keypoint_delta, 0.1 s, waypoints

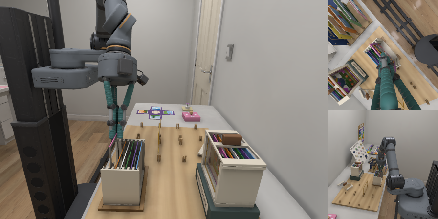R -116 217 414, 2 92 -38, -100 2 0, 6. Base. Camera 398, 1 33 94, 100 -4 0

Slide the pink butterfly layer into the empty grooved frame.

R500534501511500499490501499 B500500500
